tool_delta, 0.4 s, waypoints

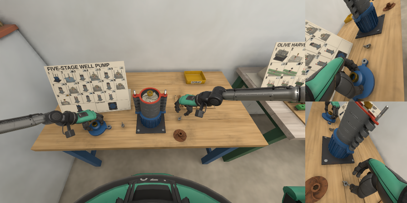R 163 534 353, 0 100 0, -77 0 63, 27, tips 15 26 124, 23 67 125, 6 68 125, -10 40 67, -22 39 60. L -319 594 299, 0 100 -1, -70 0 -72, 40, tips 15 -19 124, 24 -73 125, 7 -75 125, -10 -40 60, -21 -39 54. Base. Head 0 49. Camera 624, 0 78 63, 100 0 0

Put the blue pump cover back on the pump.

R499501537499499491501t500500500i501500500m500500500r500500500l501500500 L500500500500500500485t501485497i499507499m499509498r500499497l500499498 B500500500
